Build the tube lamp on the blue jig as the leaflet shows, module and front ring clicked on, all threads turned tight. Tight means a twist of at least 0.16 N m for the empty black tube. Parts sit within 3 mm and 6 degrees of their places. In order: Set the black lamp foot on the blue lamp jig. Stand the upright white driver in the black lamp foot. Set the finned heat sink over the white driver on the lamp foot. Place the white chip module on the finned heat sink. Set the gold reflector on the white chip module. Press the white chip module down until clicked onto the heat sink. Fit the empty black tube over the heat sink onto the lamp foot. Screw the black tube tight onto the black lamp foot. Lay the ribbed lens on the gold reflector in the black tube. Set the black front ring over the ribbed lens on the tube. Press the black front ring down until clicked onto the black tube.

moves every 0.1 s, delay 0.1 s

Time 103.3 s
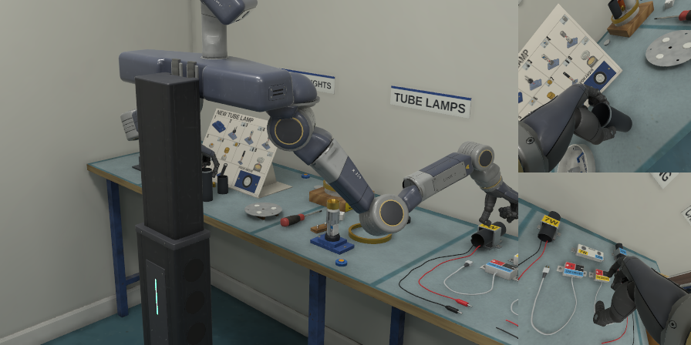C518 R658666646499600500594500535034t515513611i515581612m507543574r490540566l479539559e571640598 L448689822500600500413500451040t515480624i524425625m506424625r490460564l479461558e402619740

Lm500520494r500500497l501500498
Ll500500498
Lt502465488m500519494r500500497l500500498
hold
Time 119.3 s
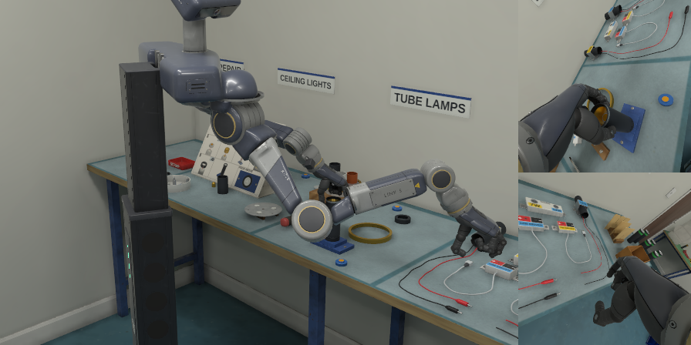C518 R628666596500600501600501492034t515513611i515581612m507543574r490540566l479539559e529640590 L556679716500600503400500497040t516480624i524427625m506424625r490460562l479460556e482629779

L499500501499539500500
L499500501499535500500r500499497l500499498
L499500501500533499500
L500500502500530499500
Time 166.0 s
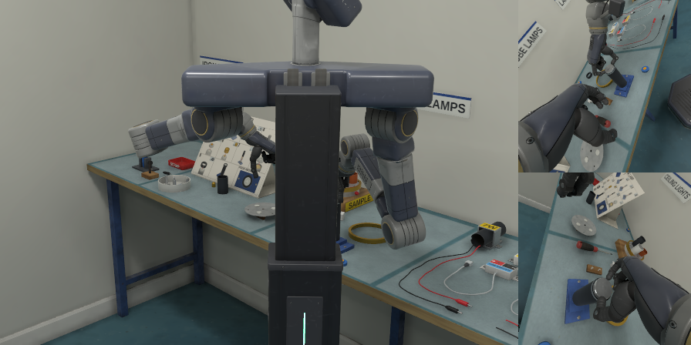C518 R557675718500600500476500597023t517520607i517572608m507545563r490543556l478542550e591662631 L504657727500600500400500495052t515487624i524419625m506420625r490460566l479461560e422614677

hold
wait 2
R500500499
Rt500503500i501496499
Rt501500500i500499500
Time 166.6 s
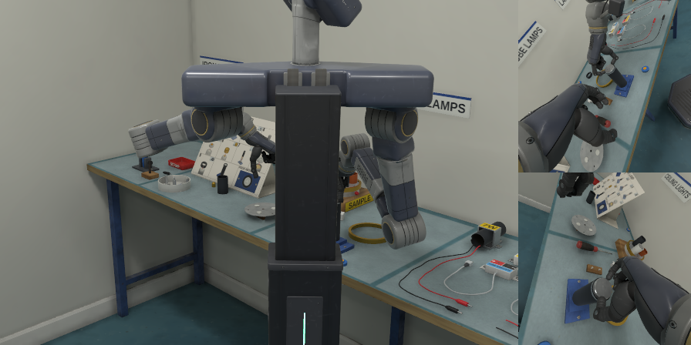C518 R557675718500600500476500597023t517520607i517572608m507545563r490543556l478542550e592662631 L504657727500600500400500495052t515487624i524419625m506420625r490460566l479461560e422614677

R501499499t500498500i500502500
Rt499497500i500503500
Rt499496500i500505500
Rt499498500i499504500m500499505r500498504l500498504
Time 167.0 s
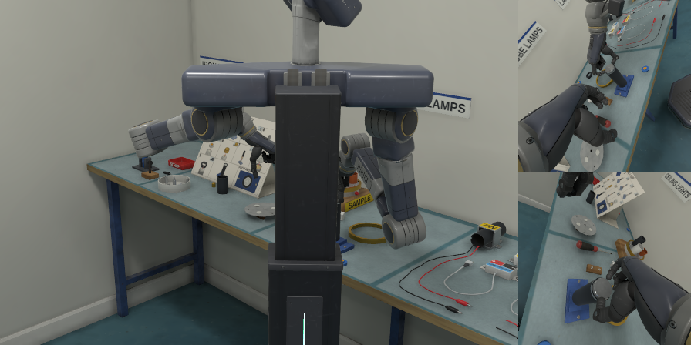C518 R557675718500600500476500597025t517519607i517573608m507545563r490543556l478542550e592662631 L504657727500600500400500495052t515487624i524419625m506420625r490460566l479461560e422614677

Rm500498507r500499504l500499503
Rm500499509r500498507l501498506
R500494498t499496503i499504503l501499502
R500484498m500501504r500500504l500500502
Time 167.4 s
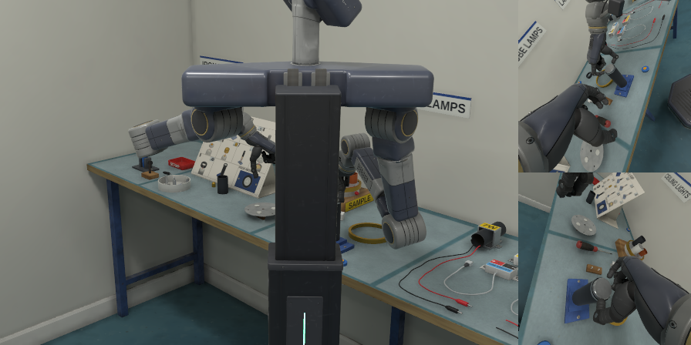C518 R557675718500600500476500597029t516516607i516577608m507543571r490541561l478540555e592662631 L504657727500600500400500495052t515487624i524419625m506420625r490460566l479461560e422614677

R500478499500500499500r500500502l500500502
R500478499t500499501i500501501r500500502
R500484499r500500502
R500492499m500500501r500500502l501500502
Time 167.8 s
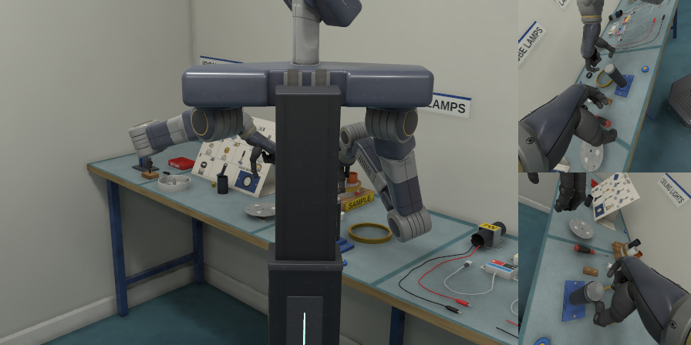C518 R557666718501600500476500597035t515513610i515581611m507544574r490541565l478540558e597660638 L504657727500600500400500495052t515487624i524419625m506420625r490460566l479461560e422614677

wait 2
R500500499
Rt500500501i500501502
Rt501496506i501506508m499501511
Rt502488512i503516513m498510532
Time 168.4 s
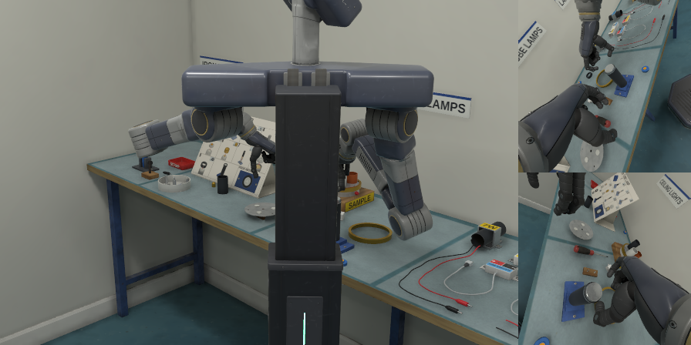C518 R557665718501600500476500597035t515513610i515581611m507544574r490541566l479540559e598660640 L504657727500600500400500495052t515487624i524419625m506420625r490460566l479461560e422614677

Rt501480512i505519511m499539547
Rt499480507i507516505m500559539
Rt501487502i506508501m502547519
Rt499494499i504503499m502529502
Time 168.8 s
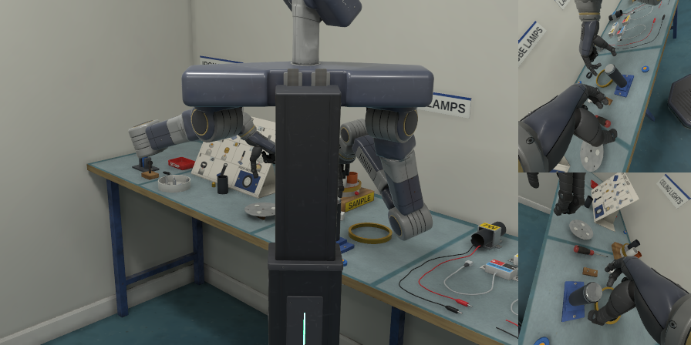C518 R557665718501600500476500597081t516494624i520603625m505576622r490541566l479540559e598660640 L504657727500600500400500495052t515487624i524419625m506420625r490460566l479461560e422614677

Rm501511499
hold
hold
hold
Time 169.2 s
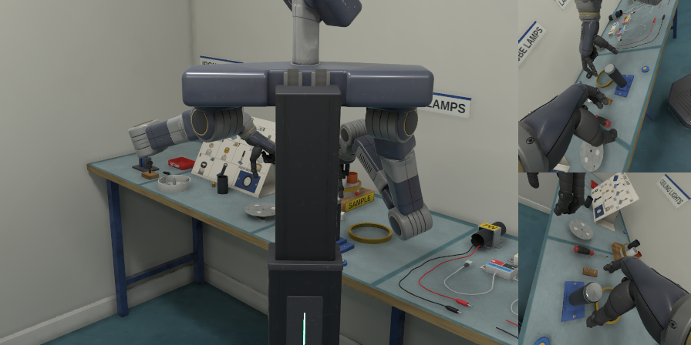C518 R557665718501600500476500597096t515488623i524601626m507606625r490541566l479540559e598660640 L504657727500600500400500495052t515487624i524419625m506420625r490460566l479461560e422614677

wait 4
R505493502t500510502i500498500m500495500
R512489507501501500500t500517502i500491500m500488500
R523497515500502500500t500516501m500488500
R534508522500503500500t500510500m500488500
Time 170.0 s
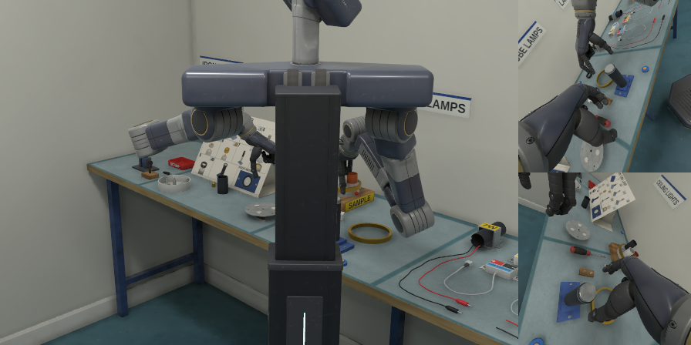C518 R559663719501600500477500597088t515496625i523597627m507601625r490541566l479540559e600659642 L504657727500600500400500495052t515487624i524419625m506420625r490460566l479461560e422614677

R541515528500504500500i500495499m500495500
R545519531500505500500i500498500m500495500e513495502
R546522531501505501500i500497500e514494504
R547523531501506500500t500504500i500501500m500498500r500500499e513493506
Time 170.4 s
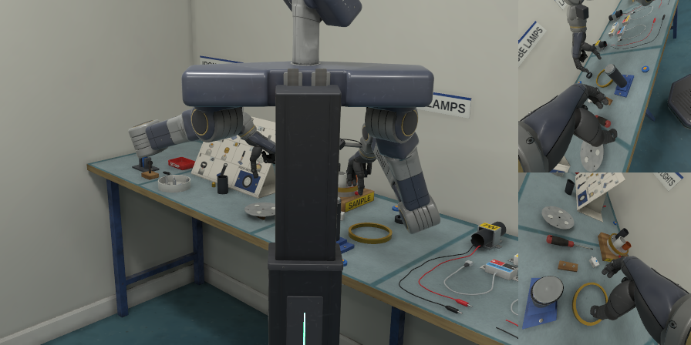C518 R576669732501600499482501598069t515506624i523589626m507590625r490541566l479540559e604657643 L504657727500600500400500495052t515487624i524419625m506420625r490460566l479461560e422614677

R546523531501506500500t500509500i500499500m500498500r500500497l500500498
R545523531501506500500t500501500i500501500m500499500r500499500l500499500
R545524531501506500500t500497500i500498500
R544525531501506500500l500500501
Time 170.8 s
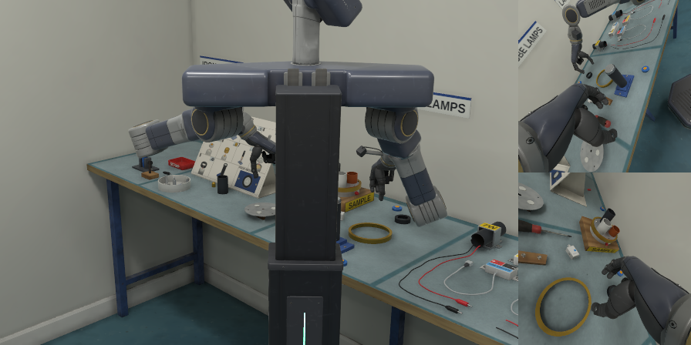C518 R599681748500600500492500600063t515510625i523589626m506588625r490540565l479539558e610653647 L505657727500600500400500495052t515487624i524419625m506420625r490460566l479461560e422614677

R543526530501505500500
R542527529501505499500r500501500
R536527525501504499500
R527527520501503500500
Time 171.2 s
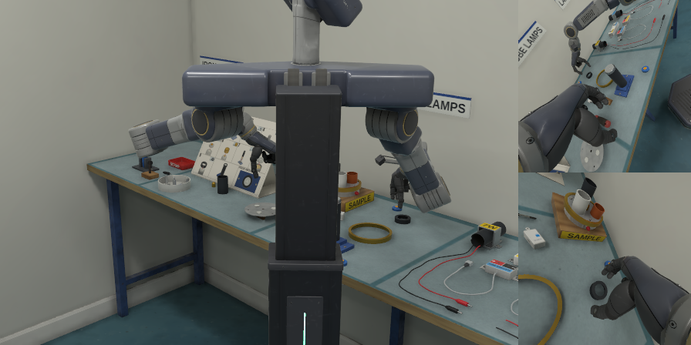C518 R618693761500600500500500600066t515506625i523588626m506588625r490540566l478539559e614647656 L505657727500600500400500495052t515487624i524419625m506420625r490460566l479461560e422614677

R515526511
R504523503
R499514499
hold
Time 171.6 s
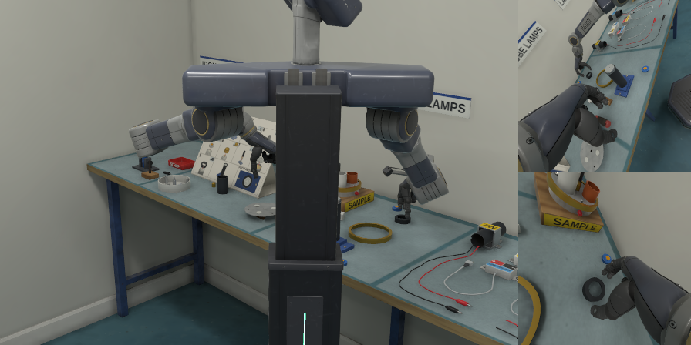C518 R624704766499600500502500600066t515506625i523588626m506588625r490540566l478539559e614643663 L505657727500600500400500495052t515487624i524419625m506420625r490460566l479461560e422614677

hold
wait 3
R499499499
R498498499
hold
